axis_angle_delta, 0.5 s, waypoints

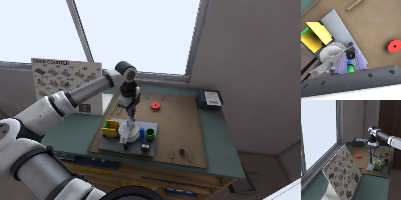R 677 -87 116, 0 0 -100, 68 -73 0, 23. Base. Head -20 43. Camera 248 -28 595, 68 -25 -69, -34 -94 0

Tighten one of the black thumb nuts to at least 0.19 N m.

rotation: 0.00 0.00 -1.00 53.5; gripper: 1.5
base: 0.0 0.0 0.0
head: -0.1 0.0
